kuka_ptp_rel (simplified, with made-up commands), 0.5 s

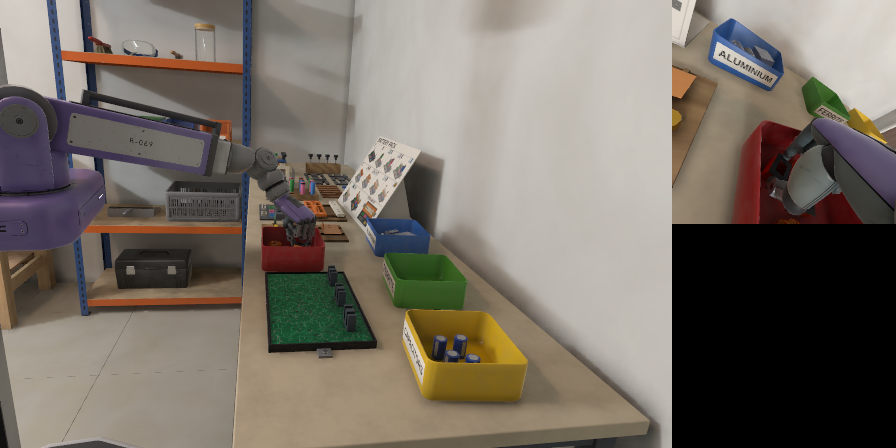R joints -19 78 19 -35 -60 69, 612 105 32, 1 0 -100, 80 -60 0, 7, tips 19 27 121, 15 66 123, 7 33 70, -8 29 64, -17 31 57. Torso joints 687. Base. Camera 372 -958 417, 28 92 -28, 96 -28 6

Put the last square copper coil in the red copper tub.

PTP_REL {A1 -0.03, A2 -0.20, A3 0.3, A4 -0.07, A5 0.14, A6 0.16}
GRIP(9.5)
SET_thumb({thumb_x -3.0, thumb_y -39.9, thumb_z 20.9})
SET_index({index_x -8.9, index_y 42.6, index_z 19.0})
SET_ring({ring_x -0.4, ring_y -0.2, ring_z 1.0})
SET_little({little_x -0.2, little_y -0.1, little_z -0.8})
